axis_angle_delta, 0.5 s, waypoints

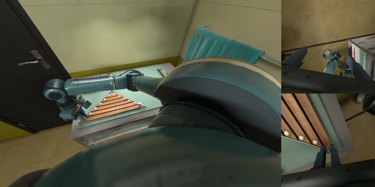R 463 -54 51, 0 0 -100, -68 73 0, 14. L 302 435 237, 1 0 -100, 52 -85 0, 110. Base. Head -51 48. Camera 79 -61 502, 42 -52 -75, -78 -63 0

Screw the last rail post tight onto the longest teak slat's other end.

right position: 0.0 0.0 -0.1; rotation: 0.00 -0.01 -1.00 59.9; gripper: 0.0
left position: 0.0 0.0 0.0
base: 0.0 0.0 0.0
